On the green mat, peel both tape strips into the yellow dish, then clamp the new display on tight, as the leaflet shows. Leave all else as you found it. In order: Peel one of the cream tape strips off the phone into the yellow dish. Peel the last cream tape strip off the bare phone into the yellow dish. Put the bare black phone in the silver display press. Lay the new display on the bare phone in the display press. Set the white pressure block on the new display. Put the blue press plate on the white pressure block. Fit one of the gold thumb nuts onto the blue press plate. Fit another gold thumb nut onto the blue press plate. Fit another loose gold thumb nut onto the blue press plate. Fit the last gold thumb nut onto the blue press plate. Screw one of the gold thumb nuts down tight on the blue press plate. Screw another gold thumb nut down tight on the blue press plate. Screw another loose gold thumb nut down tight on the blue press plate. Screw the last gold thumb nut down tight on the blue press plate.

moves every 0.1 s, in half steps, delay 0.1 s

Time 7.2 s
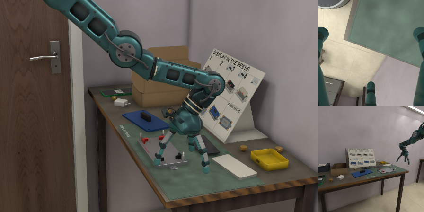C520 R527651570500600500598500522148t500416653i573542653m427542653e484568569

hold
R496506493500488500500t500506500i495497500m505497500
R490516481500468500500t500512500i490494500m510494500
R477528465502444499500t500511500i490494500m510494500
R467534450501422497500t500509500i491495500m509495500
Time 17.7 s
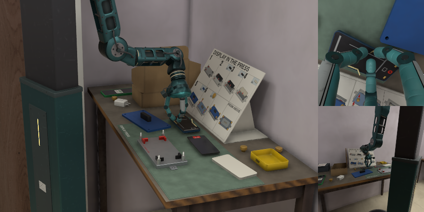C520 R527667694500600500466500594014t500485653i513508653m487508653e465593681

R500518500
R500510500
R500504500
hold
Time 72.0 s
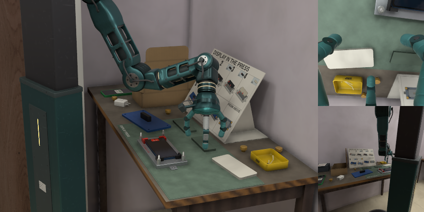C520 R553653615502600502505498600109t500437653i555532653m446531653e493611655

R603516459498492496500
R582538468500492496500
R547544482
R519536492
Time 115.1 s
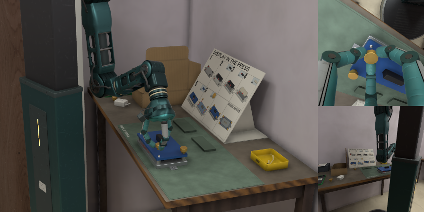C520 R508658607501600500464500593020t500482652i516509651m484509651e458624666

R500524500500500500500t500510495i487492493m514491492
R500518500t500509496i489493494m512492493
R500512500i489493494m512492493
Ri489493494m512492493
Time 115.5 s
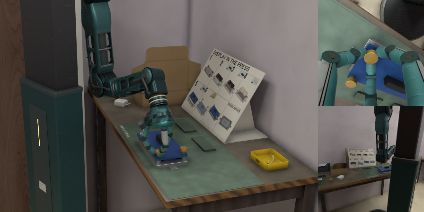C520 R508663607500600500464500593020t500482652i516509651m484509651e457624668

Ri488492493m513491493
Rt500511495i486491493m514490492
Rt500513494i483490491m517489490
R500502500500528500500t500514493i483490490m517489489
R500502500500570500500m517489489
R501502502500600500500m517489489
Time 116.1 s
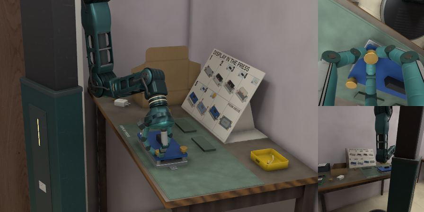C520 R508663607501600500477500597019t500482651i516509651m484509651e458624667

R503502501500610500500m517489490
R503502501500612500500
R502500499500612500500m517489490
R502500499501584502500m517489490
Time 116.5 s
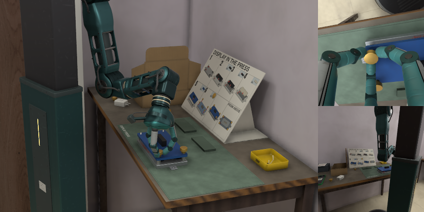C520 R508663607501600499553500585019t500482651i516509651m484509651e468622661

R502500499501540502500m517489490
Rm517489490
Rm517489490
R502500499502500499500t500513494i484490491m516489491
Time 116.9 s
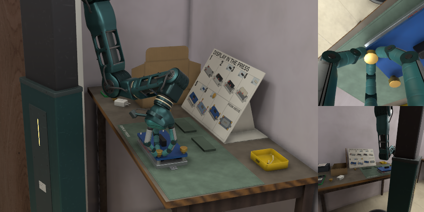C520 R508663607500600499574501567019t500482651i516509651m484509651e470621659

Rt500506497i492495496m508495496
Rt500499500i500500501m501500500
R500488500496500497500i501500500m499500500
R501470502491500491500t500499500i501501500m499501500
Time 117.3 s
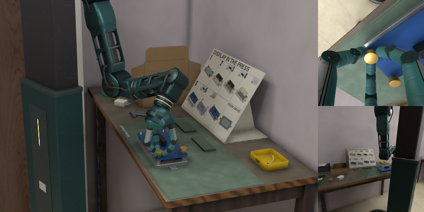C520 R508662607501600499574500567022t500481652i517510652m483510652e470621659

R502458508488488495500t500498500i501501499m498501500
R503458519489472506500t500497500i502501499m497502500
R510464549491450514500t500494500i505503500m495503500
R519472583492430520500i505503501m496503501
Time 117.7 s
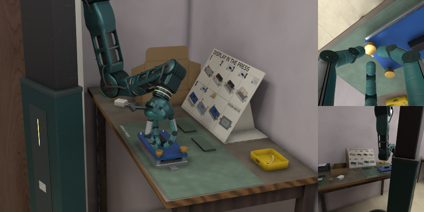C520 R509654610502600492564505576027t500478652i519511651m481511651e468622663

R519482610493420522500t500496501
R515492623498420522500m498501501
R505500626502422521500
R498508625506426520500
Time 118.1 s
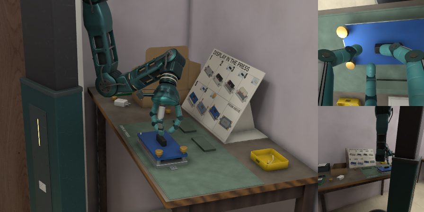C520 R512651629493599486519515597036t500473652i523513652m478513652e461624670

R488514624509430518500
R479520624513432516500
R469522621515436515500
R456524618516440514500
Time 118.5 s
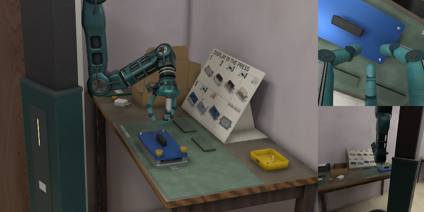C520 R509654658487598485461509592037t500473653i523513652m477513652e449624673

R444526613520444512500
R436528606522448511500
R430528603521450509500
R424528601520452508500
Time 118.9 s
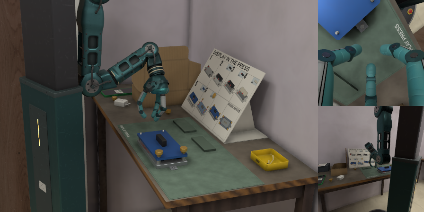C520 R499658679484598490431496572037t500473653i523513652m477513652e442624668

R421526598522456507500
R420524597523460506500
R420520597521462505500
R418518598520464503500
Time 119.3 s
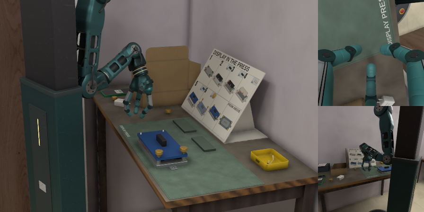C520 R481664702483598498410485541037t500473653i523513652m477513652e441622657

R423512602519466501500
R424508605518468500500
R432498611515472499500
R440490613512474498500
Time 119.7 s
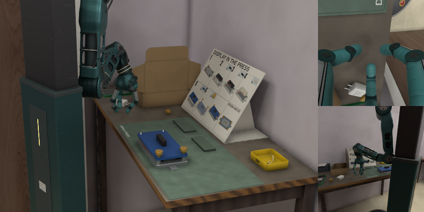C520 R465666723484599504403483515037t500473653i523513652m477513652e450624662

R452480618510476497500
R464474621506480494500
R477468623505482493500
R486464623502484490500
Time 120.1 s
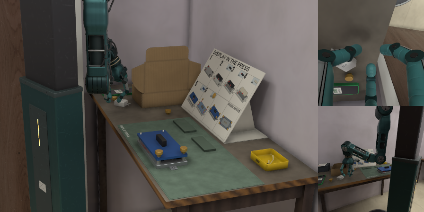C520 R456661747487599507401487498037t500473653i523513652m477513652e450624684

R495468620498488488500
R503478616494490485500
R506498589493492486500
R505518552493496488500
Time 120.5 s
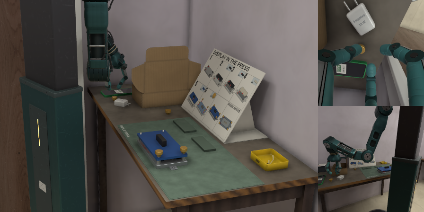C520 R456656772496600503401496489037t500473653i523513652m477513652e447617707

R503522519
R500510504500500496500
hold
hold
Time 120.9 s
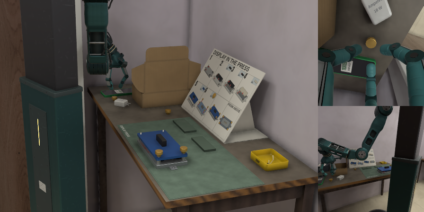C520 R457659776500600500401500488037t500473653i523513652m477513652e446616710

R502506499
R502526499501500502500
R502548499
R501554497
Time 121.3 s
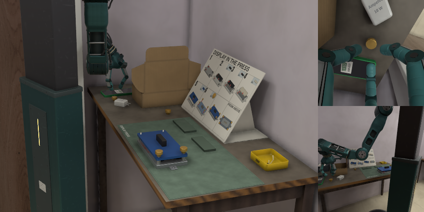C520 R457663776500600500401500488037t500473653i523513652m477513652e447616709

R500546500
R500536500
R500530500
R499518498
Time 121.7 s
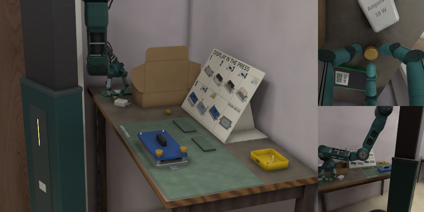C520 R457672776500600500401500488037t500473653i523513652m477513652e447617708

hold
hold
hold
Rt500506500i496497500m505497500
Rt500512500i491495500m510494500
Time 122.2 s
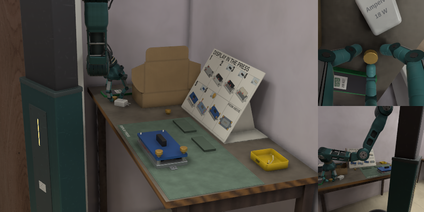C520 R457673776500600501401500488036t500473653i523513652m477513653e447617708

Rt500512500i490494500m511494500
Rt500503499i497498499m503498499
Rt500505496i493496496m508495495
Rt500511493i486492491m515491490
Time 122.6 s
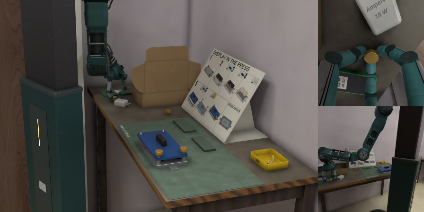C520 R457673776500600501401500488022t500481654i517510653m483510654e447617708

Rt500514492i483490489m518490488
hold
hold
Ri483490491m517490490
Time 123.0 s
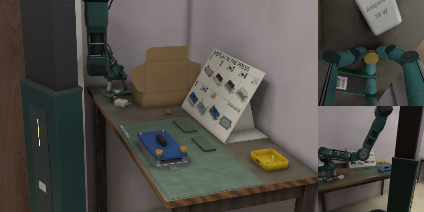C520 R457674776500600500401500488020t500482651i516509651m484509651e447617708

Rt500513494
hold
hold
R500478500
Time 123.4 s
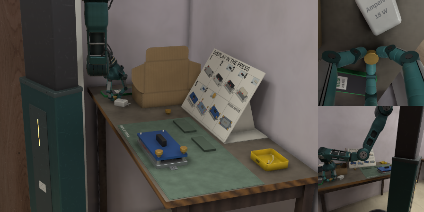C520 R457674776500600500401500488020t500482651i516509651m484509651e447617708

R500456491503500501500
R497440465507500501500
R497438429507498501500
R500454401505500502500
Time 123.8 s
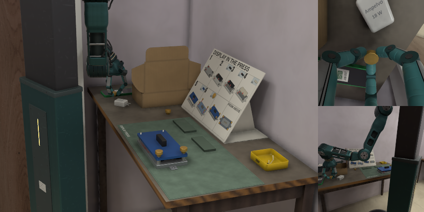C520 R456666773500600503401500488020t500482651i516509651m484509651e447618704

R506476384504502503500
R517494378497506504500
R524506379494508506500
R536514384490510507500
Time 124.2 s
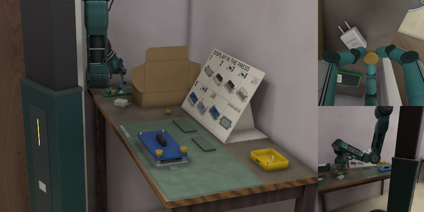C520 R458659751498600506401499489020t500482651i516509651m484509651e449624684

R544518386489512508500
R553520391485516510500
R558520392482520509500
R561518398481522508500
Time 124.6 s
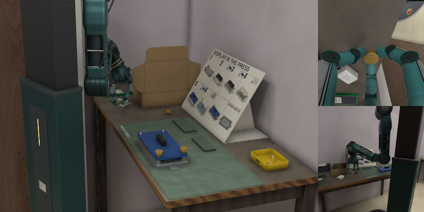C520 R466663727492600499400492498020t500482651i516509651m484509651e451624664

R565516400480526506500
R567512399480530504500
R566506397479534502500
R559496394478542498500i483490489m517489490
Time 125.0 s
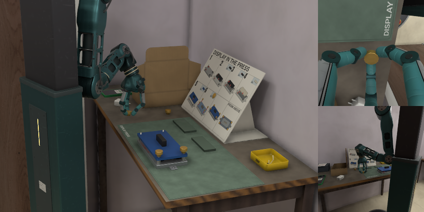C520 R479666705485598488403487518020t500482651i516509651m484509651e443622657

R556484391478550493500
R544470391483558489500
R533456392486566482500
R518444393491574478500
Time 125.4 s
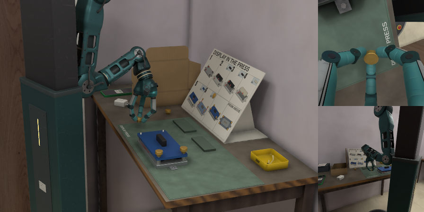C520 R491662679482597482418495557020t500482651i516509651m484509651e435622663

R508440396495582473500
R498452406503586471500
R491470423511584469500
R493494452512564476500
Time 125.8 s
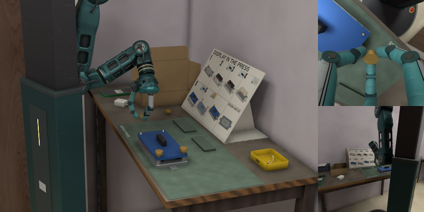C520 R492652661490599490457505590020t500482651i516509651m484509651e432622668

R496512475509542484500
R500514491505520493500
hold
hold
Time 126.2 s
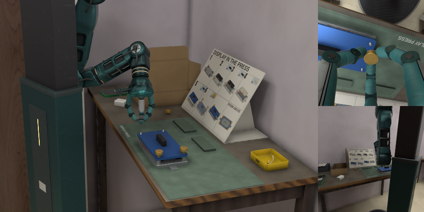C520 R491653655501600500490500600020t500482651i516509651m484509651e429621673

hold
R502524499
R502544499
R500544500
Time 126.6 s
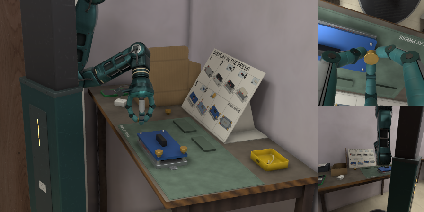C520 R492656654500600499490501599020t500482651i516509651m484509651e427621673

R500532500
R502522499i483490490m517489490
R502516499m517489490
R500508500m517489490
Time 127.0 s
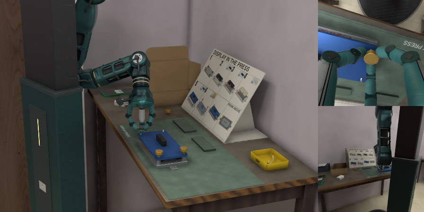C520 R492663654500600499490501599020t500482651i516509651m484509651e426621674

Rm517489490
Rm517489490
Rm517489490
R500502500500506500500m517489490
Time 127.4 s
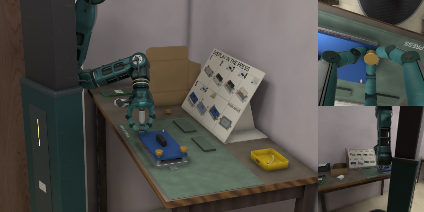C520 R492663654501600499490501599020t500482651i516509651m484509651e426621673

R500502500500528500500m517489490
R500502500500550500500m517489490
R500502500500540500500m517489490
Rm517488490
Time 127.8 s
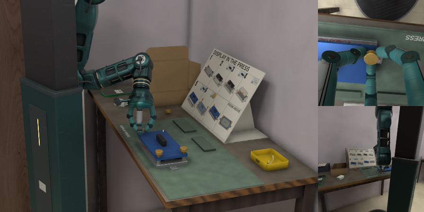C520 R492663654501600499514501599020t500482651i516509651m484509651e430622673

Rm516489490
Rm516488490
Rt500510495i488492493m513491493
Rt500503499i496497498m504497498
R500498500t500499500i501500500m499500500
R500480500503502496500t500499500
